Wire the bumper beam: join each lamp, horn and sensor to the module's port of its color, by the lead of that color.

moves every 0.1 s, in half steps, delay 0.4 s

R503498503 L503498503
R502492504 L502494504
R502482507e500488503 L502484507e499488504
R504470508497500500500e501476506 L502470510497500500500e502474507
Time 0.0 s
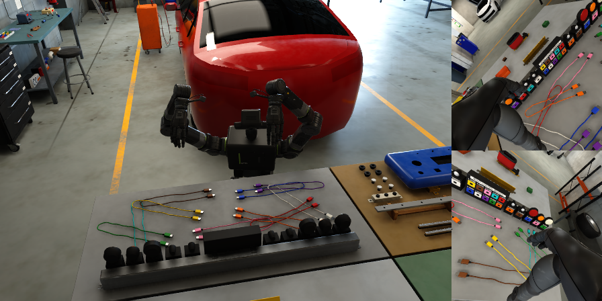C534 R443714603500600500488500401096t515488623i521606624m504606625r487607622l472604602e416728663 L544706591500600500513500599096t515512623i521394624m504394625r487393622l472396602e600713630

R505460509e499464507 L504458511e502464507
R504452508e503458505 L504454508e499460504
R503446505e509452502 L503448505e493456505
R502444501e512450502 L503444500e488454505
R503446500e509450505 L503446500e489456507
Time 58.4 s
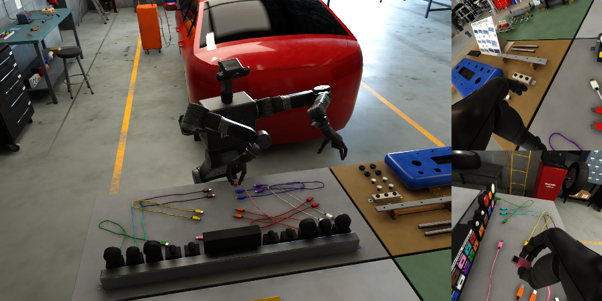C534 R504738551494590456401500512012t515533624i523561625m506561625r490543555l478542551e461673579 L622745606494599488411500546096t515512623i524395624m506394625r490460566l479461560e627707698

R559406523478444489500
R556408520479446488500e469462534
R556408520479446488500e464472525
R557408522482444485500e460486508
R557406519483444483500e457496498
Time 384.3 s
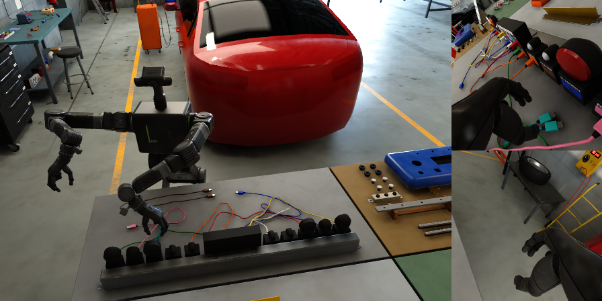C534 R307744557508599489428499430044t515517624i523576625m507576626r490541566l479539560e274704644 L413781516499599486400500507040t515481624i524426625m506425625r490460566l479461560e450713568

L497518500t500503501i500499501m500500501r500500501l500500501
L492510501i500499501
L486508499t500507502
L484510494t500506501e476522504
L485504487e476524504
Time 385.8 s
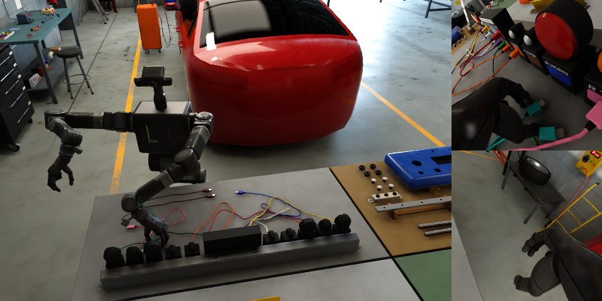C534 R307744557508599489428498430044t515517624i523576625m507576626r490541566l479539560e274704644 L413794513498599486401500514035t515479625i524429626m506429625r490460566l478461560e449724568

L505502494500488500500
L508504491500484500500e479526506
L508504491500484500500
L507502495500488500500
Lm500499500
hold
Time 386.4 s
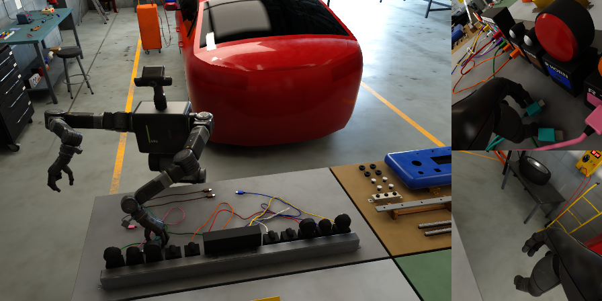C534 R307744557508599489428498430044t515517624i523576625m507576626r490541566l479539560e274704644 L413795512499599486400500508034t515478625i524429626m506429625r490460566l478461560e446726569

L503500503
Lm500498501
L503498500500498500500
L505496497500494500500
L508496494500490500500e485514506
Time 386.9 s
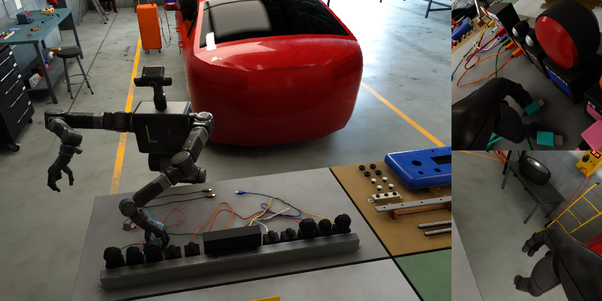C534 R307744557508599489428499430044t515517624i523576625m507576626r490541566l479539560e274704644 L414795511500599486400500501034t515478625i524429626m506430625r490460566l478461560e444728569

L510500490499488502500e484518507
L508502494499492502500e483514504
L504500498500496500500m501500500
hold
hold
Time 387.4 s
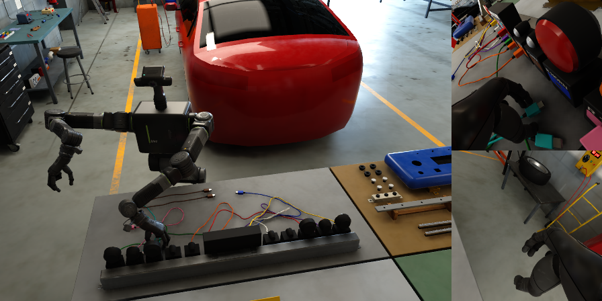C534 R307744557508599489428499430044t515517624i523576625m507576626r490541566l479539560e274704644 L414795510501599486400500498035t515478625i524429626m506428626r490460566l478461560e443729570

Lm500499500
Lt500496500i500505500m500502501
L504496501t500494500i500507500m500505501
L503494503i500507500
L502494501t500495500i500507500m500506500
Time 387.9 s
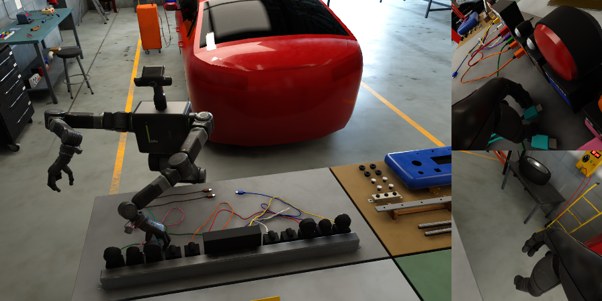C534 R307744557508599489428499430044t515517624i523576625m507576626r490541566l479539560e274704644 L415795509501599486400500493034t515478625i524429626m507429625r490460566l478461560e441731571

L502492501t500495499i500507499m499507499
Lt500495500i500507499m500507499
Lt500496500i500507500m500506500
Lt500501500i500501500m500502500
L502500501t500495498i499502499m500501499r500500499l501500499
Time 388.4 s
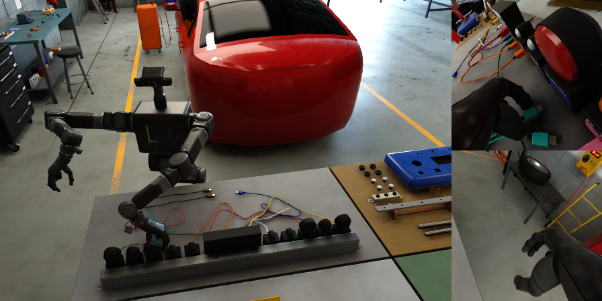C534 R307744557508599489428499430044t515517624i523576625m507576626r490541566l479539560e274704644 L415795509501599486400500493022t515472625i524436626m507434626r490460566l478461560e441730571

L502504501t501490497i499503498m499502498r500500497l501500497
L503508503t501486496i499505498m499504498
L503510503t501489497r500500497l501500497
L503512503t501489497i499506498m500505498r500500497l501500497
L503508503r500500497
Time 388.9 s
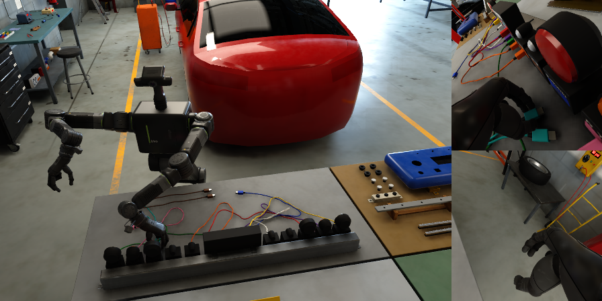C534 R307744557508599489428498430044t515517624i523576625m507576626r490541566l479539560e274704644 L415794509501599486400500493016t515471625i524441626m507440626r490460566l478461560e441730571

L503504503r500500497l500500498
Lr500500497l500500498
hold
Lr500499497l500499498
hold
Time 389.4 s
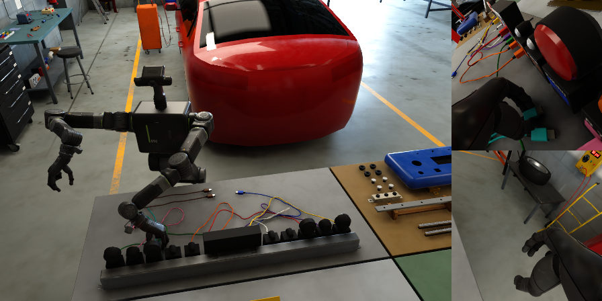C534 R307744558508599489428498430044t515517624i523576625m507576626r490541566l479539560e274704644 L415795509501599485400500493013t515469624i524441625m506440625r490460561l479461555e440731571

hold
L503498503t502482494i498509497m500508497r499498499l500499499
L503486503t503474490i498513495m499511495
L505462504l500499499
L509432505i497514495m499512495r500499499
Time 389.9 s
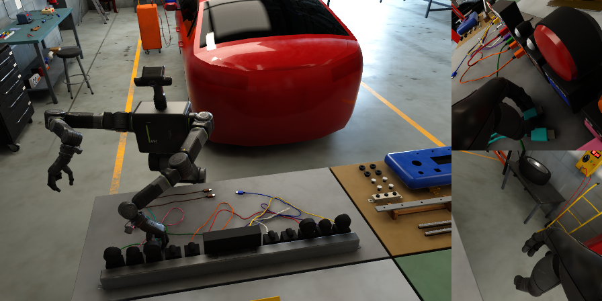C534 R307744557508599489428498430044t515517624i523576625m507576626r490541566l479539560e274704644 L415795509501599486400500493013t515469624i524442625m506440625r490459557l479460552e441731571

L519406511497498500500
L534392515494498501500
L552392522494496501500e576410490
L569402529496496499500e578388500
L592432540498494499500e589396511
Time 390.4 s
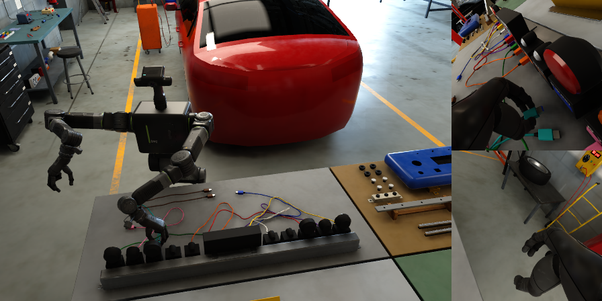C534 R307744557508599489428499430044t515517624i523576625m507576626r490541566l479539560e274704644 L416786509501599486400500493012t515468624i524441626m506440625r490458556l478459551e444726569

L609462547500494500500e601414519
L624486551e613438526
L631496552502496501500
L631500552502494501500
L628500543503494500500
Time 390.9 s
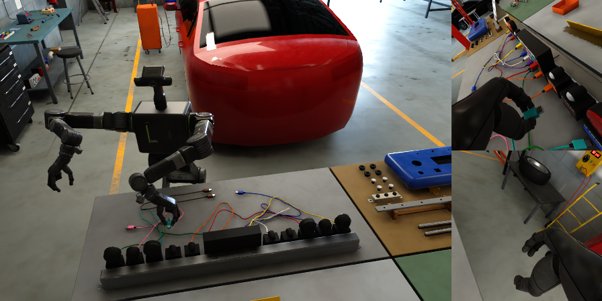C534 R307744557508599489428499430044t515517624i523576625m507576626r490541566l479539560e274704644 L433763516502598481401500490012t515468624i523441626m506441625r490457556l478459551e465703568

L618506520506496499500
L606514494506496499500
L582528467506494499500
L558542449506494499500
L531546447504494498500
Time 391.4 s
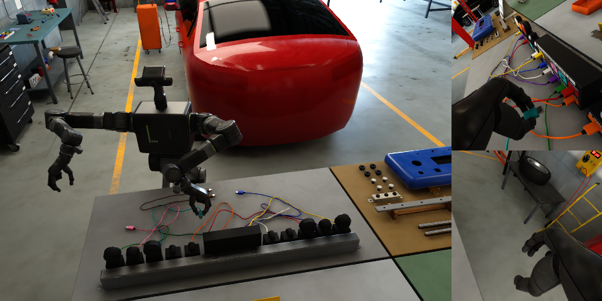C534 R308744557508599489428498430044t515517624i523576625m507576626r490541566l479539560e274704644 L466762528502598482401500486012t515468624i523441626m506441625r490457556l478459551e496694577

L514540457
L506524471498498499500
L504508485498498499500
L502500494
hold
